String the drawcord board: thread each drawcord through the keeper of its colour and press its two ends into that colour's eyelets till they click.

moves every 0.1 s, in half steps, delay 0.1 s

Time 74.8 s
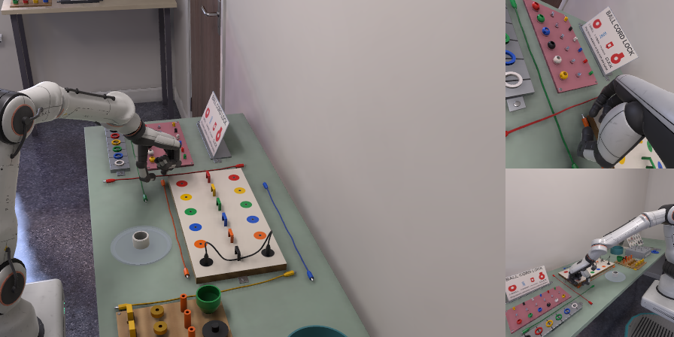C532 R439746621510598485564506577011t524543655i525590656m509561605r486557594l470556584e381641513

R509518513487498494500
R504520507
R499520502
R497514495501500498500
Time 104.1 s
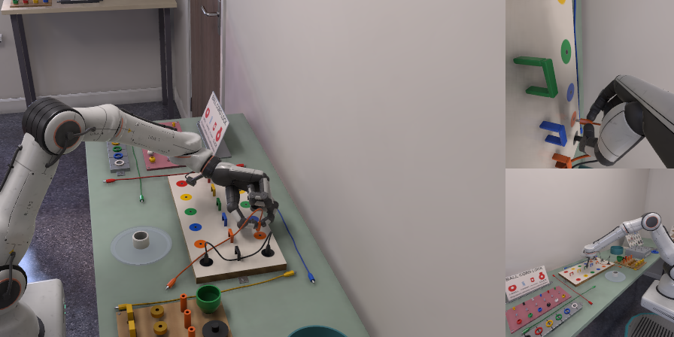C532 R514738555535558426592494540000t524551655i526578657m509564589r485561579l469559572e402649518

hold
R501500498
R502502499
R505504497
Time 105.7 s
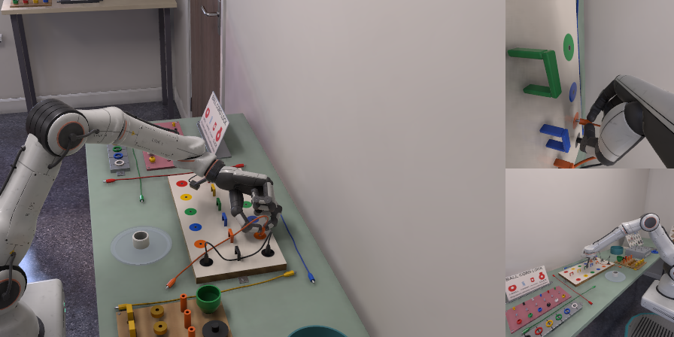C532 R517741554535558426592494540000t523552655i526577656m509564589r485561579l469559572e404650519

R496504501
hold
hold
R494504500
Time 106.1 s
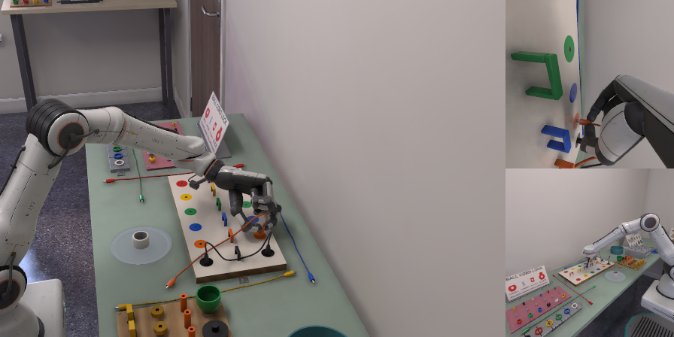C532 R517741554535558426592494540000t523552655i526577656m509564589r485561579l469559572e404650519

R493504502t505522488i504481489m500500501r500500501
R493508502t506526485i505478486
R491510501t506527484i505476485r500501500
R491514501
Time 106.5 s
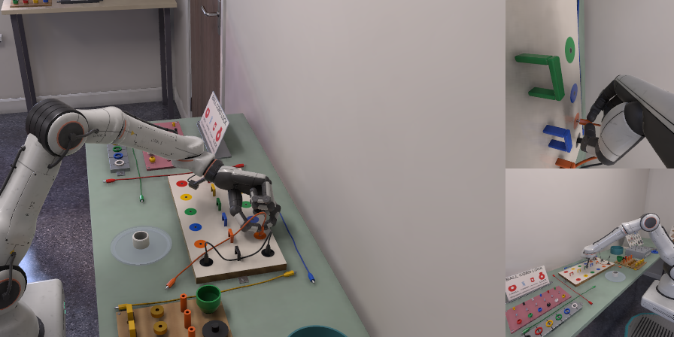C532 R516741555536558426592494540000t522553655i526577656m509564590r486561580l469559572e403650519

R492520500m500500499
R492522500
R490526497
R490530497i506474484
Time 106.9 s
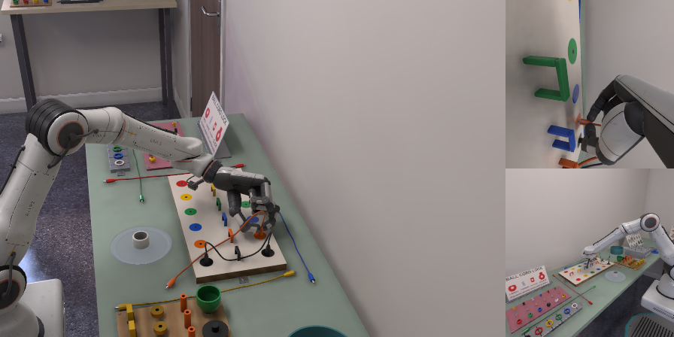C532 R515742555536558427592493540000t521553655i526577656m509564589r486562580l469559572e403651520

R490532497
R490526497
R490526499
hold
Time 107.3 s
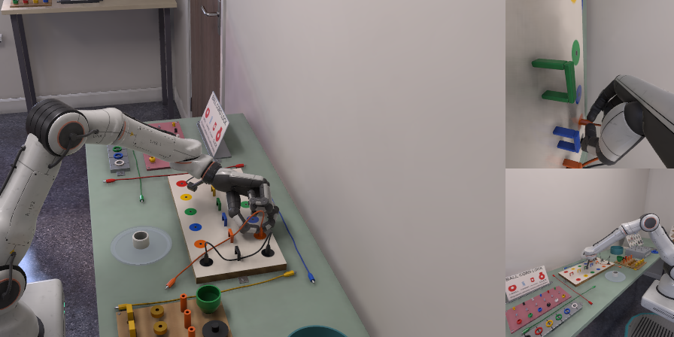C532 R515743556536558427592493540000t521553655i526577656m509564589r486562580l469559572e404651520

hold
hold
R492526493
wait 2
R495510496499500502500t507524486i505477485m500500502r500499500l500500501
R498498499500500500500t505511493i502490493m500498507r500499502l502497503
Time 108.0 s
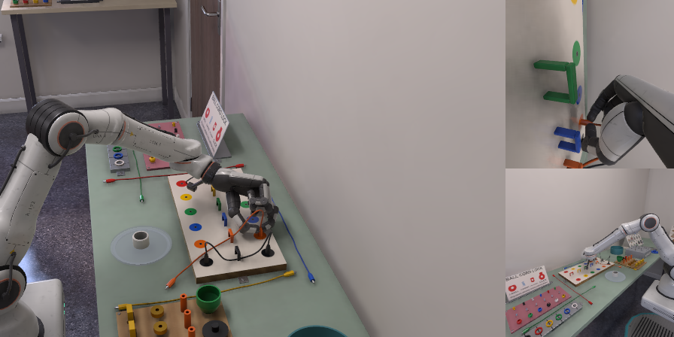C532 R515743556536558427592493540000t521553655i526577656m509564589r486561580l469559572e403651520

R498496499t504496500i499506499m500498512r500498507l501498506
R498496499t503490501i498512500m499499512r500498508l501498507
Rt502489501i498514501l500499505
Rt501493500i499508501r500500503
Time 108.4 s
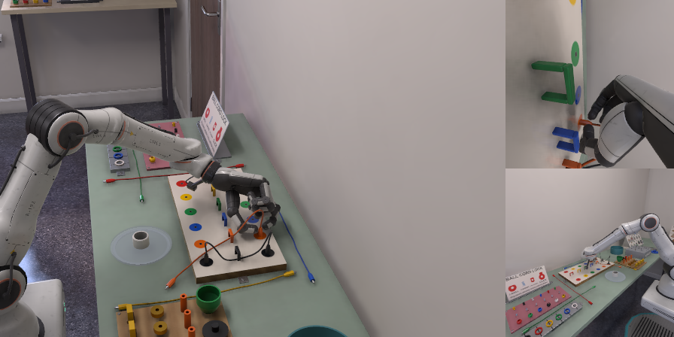C532 R515742556536558427591493540010t524544655i525588656m509562603r486559588l469556580e403651520

Rt500499499i500502500m500500503r500500503l500500502
Ri500499500l501500502
Rr500500503l501500502
Rr500499502l501500502
R498496499l500500502
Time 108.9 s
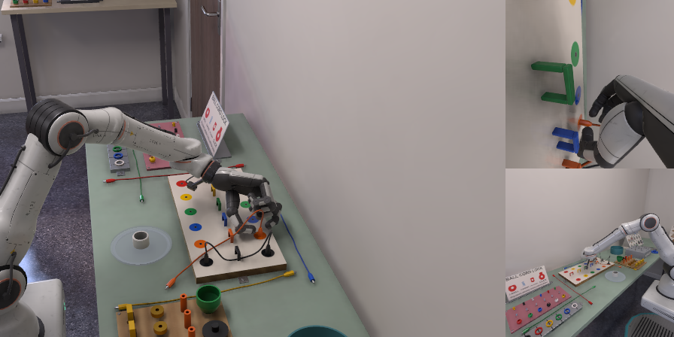C532 R515742556536558427591493540012t524543654i525591656m509562605r486558592l470556583e403651520

R494490505r500499501
R493478510r500499501
R490462518
R489448522502500501500
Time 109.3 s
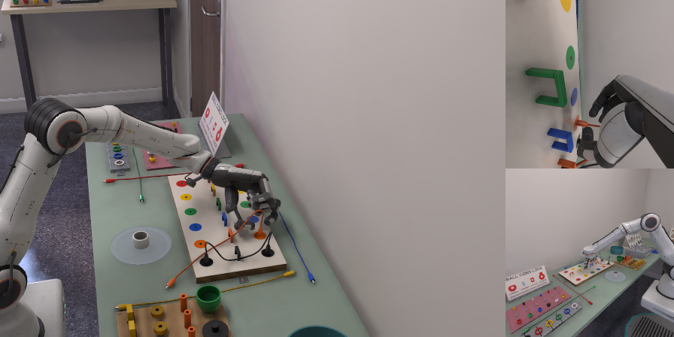C532 R514738558536558427591493540012t524543654i525591656m509562605r486557594l469556584e402650520

R491426514506500502500
R497414503513500506500
R499432498520498510500
R501462496524498510500
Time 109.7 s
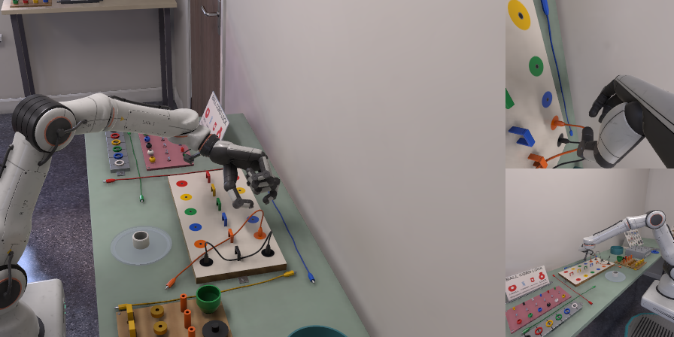C532 R513723561534565433591493540012t524543654i525591656m509562605r486557594l469556584e397645514

R501482496
R499494498506500502500
hold
hold
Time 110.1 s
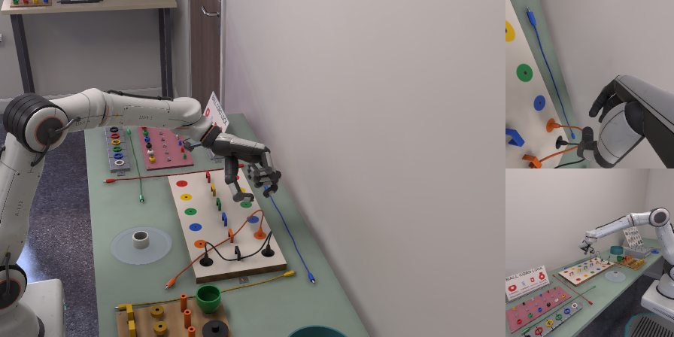C532 R513721561533571438591493540012t524543654i525591656m509562605r486557594l469556584e396644511

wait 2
B500496500
B500484500
B500468499
B501455499
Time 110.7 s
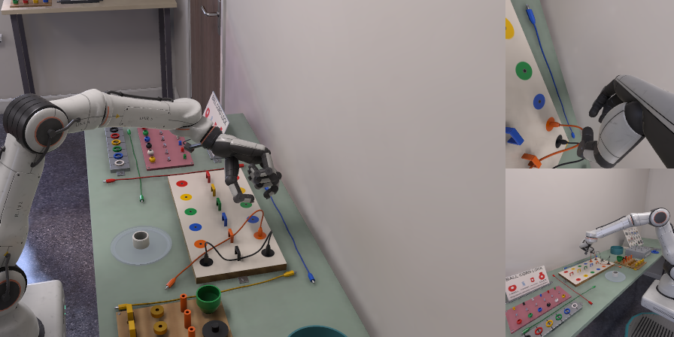C532 R514721557533571437591493540012t524543654i525591656m509562605r486557594l469556584e398644504

B501449499
B501452499
B500462499
B500476499
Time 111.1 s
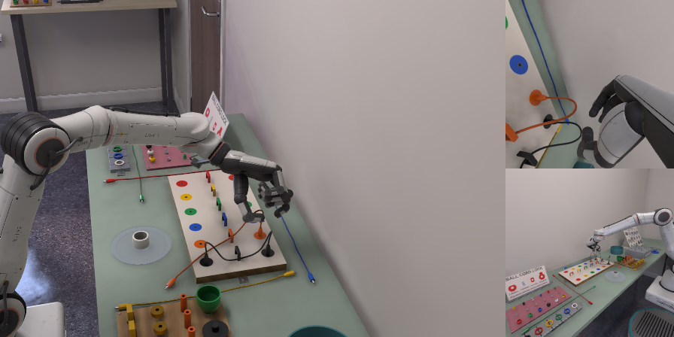C532 R520721537533571438592493540012t524543654i525591656m509562605r486557594l469556584e403644488

hold
hold
hold
hold
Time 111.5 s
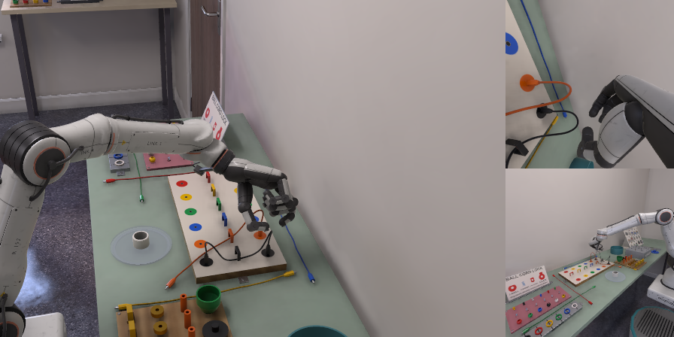C532 R522721532533571438592493540012t524543654i525591656m509562605r486557594l469556584e405644483

hold
R495496494506488502500
R493494494511476505500
R490492491513470506500
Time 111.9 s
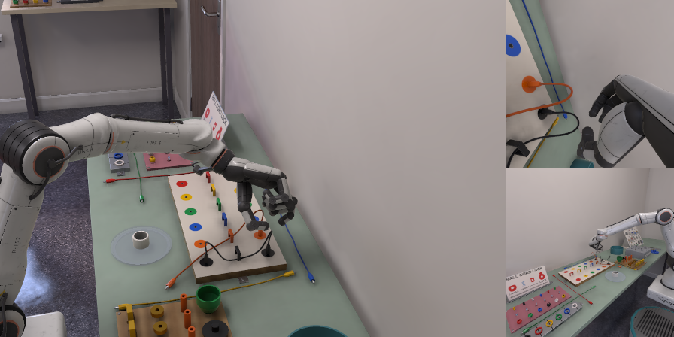C532 R521721532535573441589493545012t524543654i525591656m509562605r486557594l469556584e402641478

R490494493514470508500
R490494493514470508500
R490494493512472508500
R490494493510474507500
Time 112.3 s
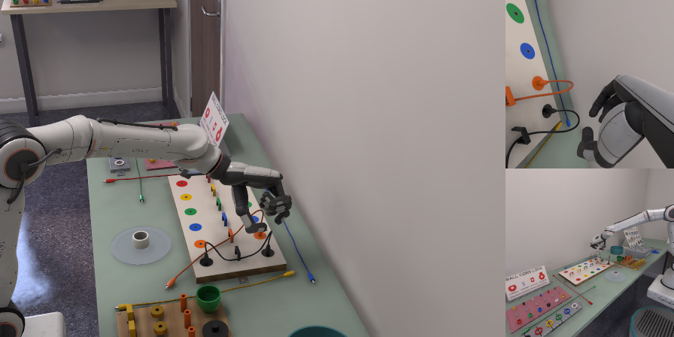C532 R520721532543579457577493563012t524543654i525591656m509562605r486557594l469556584e395637468

R490494493510478507500
R487496494510480509500
R485498493508480509500
R488498492506482508500
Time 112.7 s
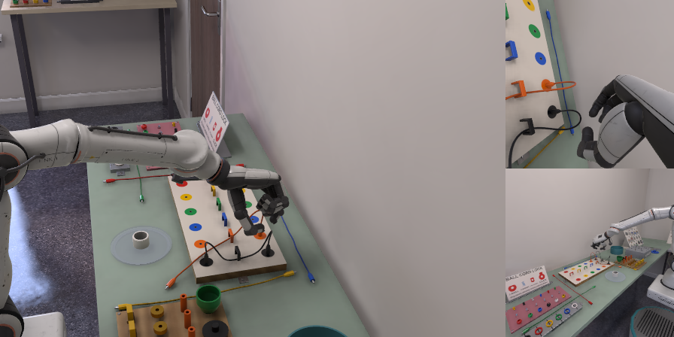C532 R518720532545584468567493574012t524543654i525591656m509562605r486557594l469556584e392636464

R488496492506482508500
R486498492506484508500
R486498492507486506500
R487498494507486506500
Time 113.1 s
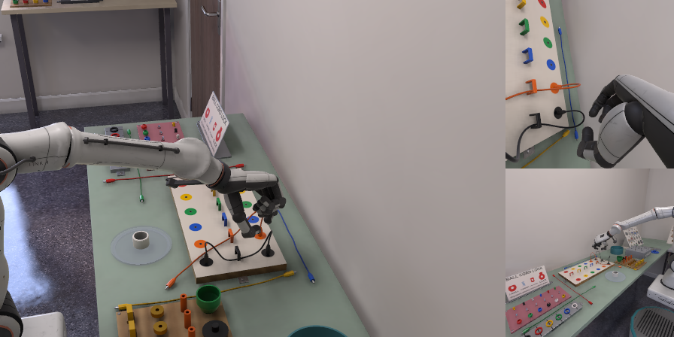C532 R515720531544587478556493583012t524543654i525591656m509562605r486557594l469556584e389635460

R488498492504486507500
R488498492504486507500
R485498493504486507500
R485500493504484507500
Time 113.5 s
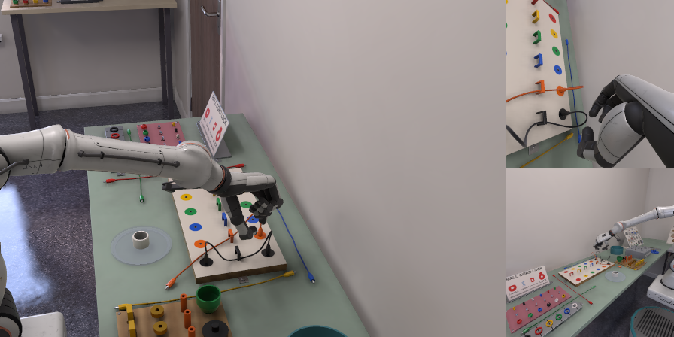C532 R512720530542590485547492588012t524543654i525591656m509562605r486557594l469556584e387635458

R485500493504484507500
R481498492505480510500
R476498489504474514500
R474498488504472514500
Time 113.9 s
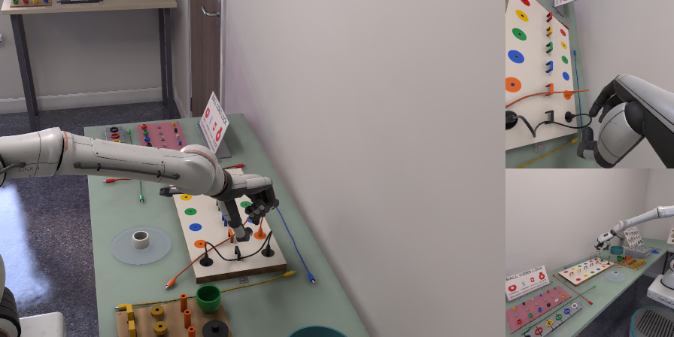C532 R508720529538592494534492594012t524543654i525591656m509562605r486557594l469556584e387635457

R474500490504470514500
R474500490504470516500
R474500488501472517500
R474500488501472517500
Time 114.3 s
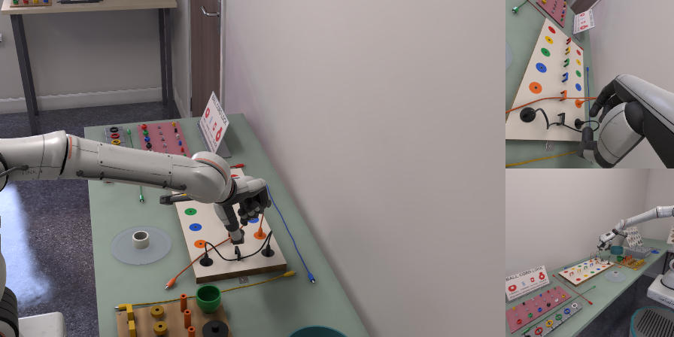C532 R502720528529596504512492599012t524543654i525591656m509562605r486557594l469556584e391635458

R472500488501470517500
R463500485497458522500
R453502482494446527500
R449502481491444531500
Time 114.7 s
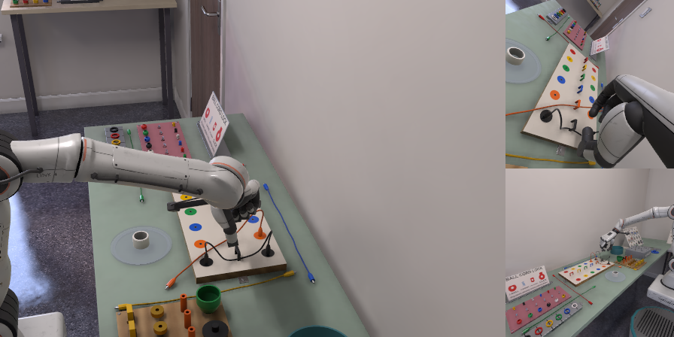C532 R494720526515598510484492598012t524543654i525591656m509562605r486557594l469556584e400637459

R448502480488442532500
R445502481485442529500
R445504481483442528500
R450512485480448525500
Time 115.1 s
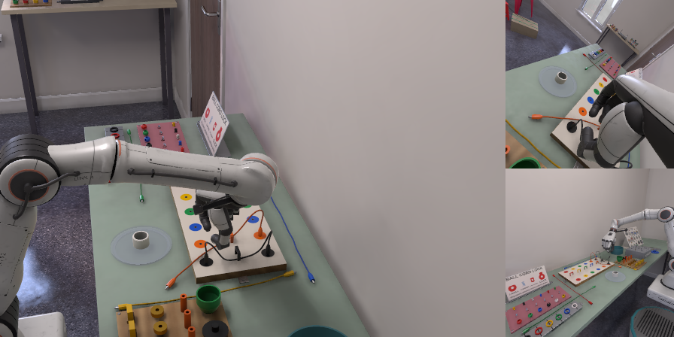C532 R483721522495600505449493586012t524543654i525590656m509562605r486557594l469556584e410641463

R458530487480456519500
R469562491480468511500
R483586493484484504500
R491586495488494498500
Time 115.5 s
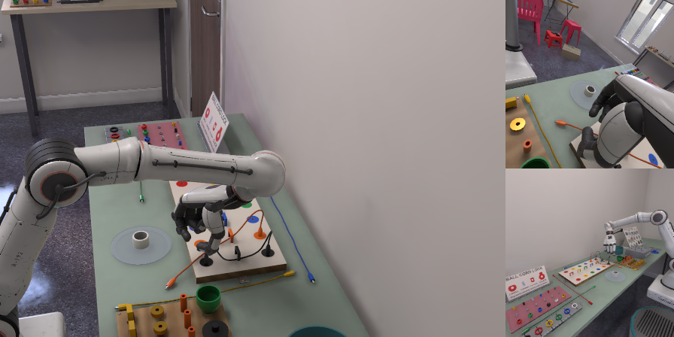C532 R473731519484598488424496565012t524543654i525590656m509562605r486557594l469556584e420647471

R495564496
R497532497497500497500
hold
R499502498
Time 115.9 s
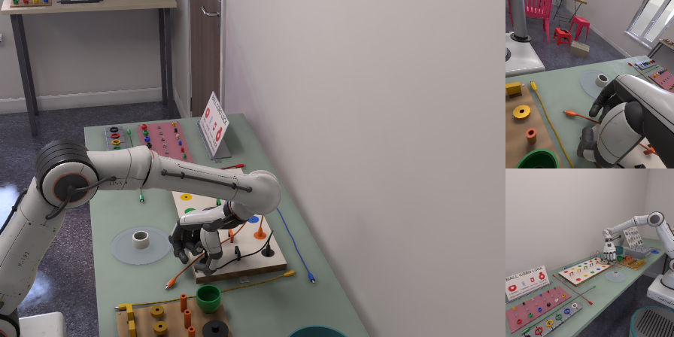C532 R472742519486598483423500564012t524543654i525590656m509562605r486557593l469556584e421648472

hold
R499500498r499500501
R497500497
R489504495499502502500r500500502
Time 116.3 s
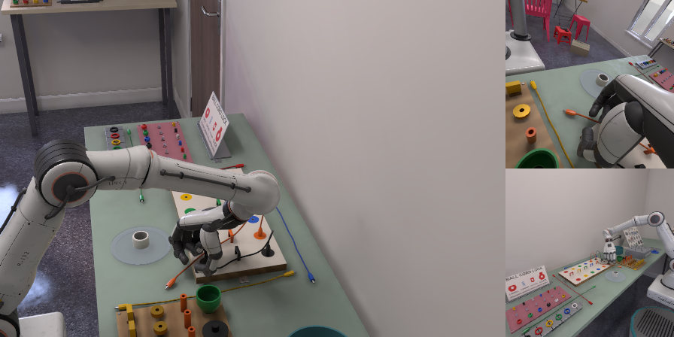C532 R472742518486598484423500564012t524543654i525590656m509562605r485557593l469556584e421648472

R478510489498504501500r500501502
R467516484498506501500
R461520484497506503500
R463522485497506503500
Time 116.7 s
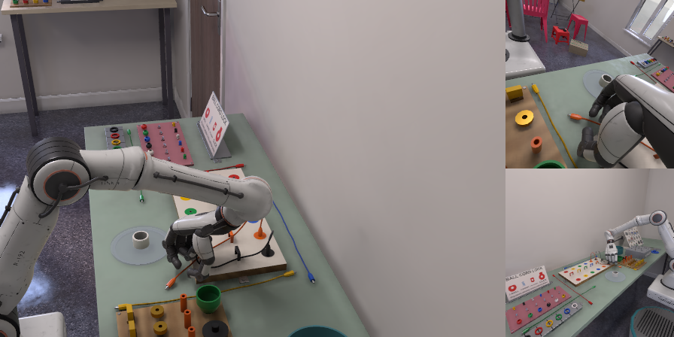C532 R466746516484597483426500567012t524543654i525590656m509562605r486557595l469556584e417645470

R471520487499506502500
R480522492r500500499
R489522497l501500501
R494518498
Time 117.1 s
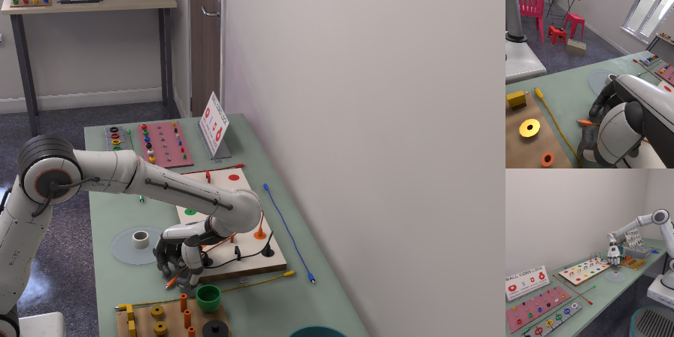C532 R461751515483597483427499569012t524543654i525590656m509562605r486558594l470556584e415644469

R499512498
hold
hold
Rl501499500
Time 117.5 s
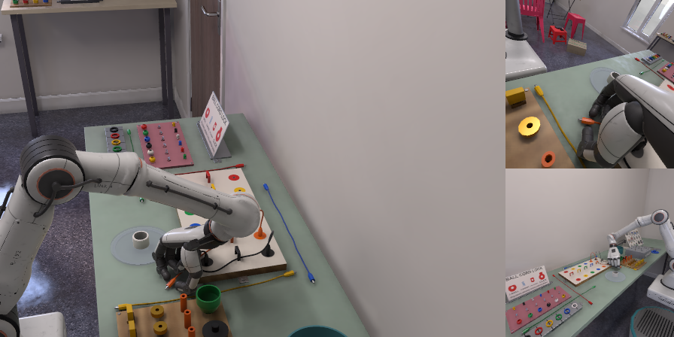C532 R461753514483597483427499569012t524543654i525590656m509562605r486557594l470556585e416645469

hold
R498500499
hold
R500500500
R500500500
Rl500500501
hold
Rt500503500i500497500l500501500
Rt500504500i500495500
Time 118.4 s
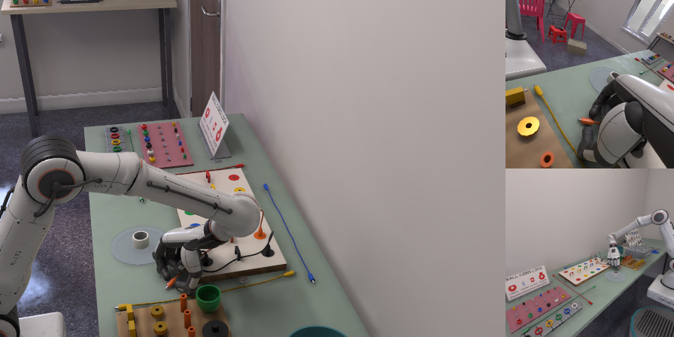C532 R461753515483597483427499569011t524543654i525590656m509562605r486557594l470555585e416645470

Rt500504500
Rt500503500i501495500
Rt500502500i501495500
Rt500502500i501495500
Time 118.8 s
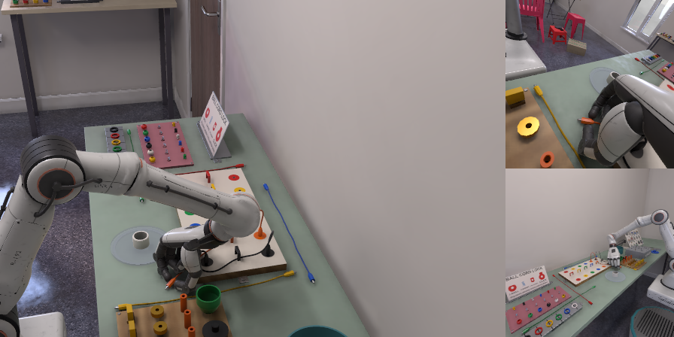C532 R461753515483597483427499569004t525548654i525585657m509562605r486557594l470556584e416645470

Rt500503500i500495500
Rt500503500i500495500
Rt500499500i500499500
Rt500506498i501493497m500500498r500500498l500500498
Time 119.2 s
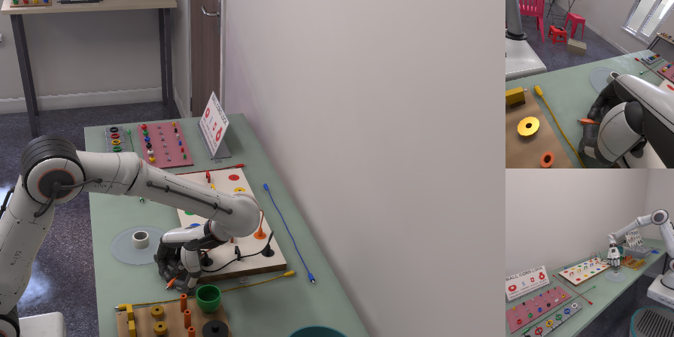C532 R461753515483597483427499569000t524550655i526580657m509562605r486557594l470556584e416645470

Rt501512495i502488494m500499495r500500496l500500496
Rt502515493i503485492r500500496l501501496
R498496499t501510496i502490495m500500495r500500496l501501496
R498488499t501506498i501494497m500500495r500500496l501501497
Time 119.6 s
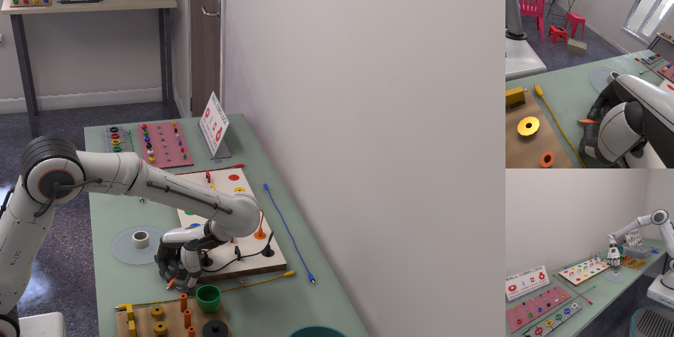C532 R461753515483597483427499569000t524551654i526578657m509561601r486557590l470556581e416645470

R500480500500502500500m500500496r500501496l501501497
R499472504501506498500t501507497i501493496m500500496r500501496l500501497
R501468511503514497500m500500496r500501496l500501497
R501470525509530492500m500500496r500501496l500501497
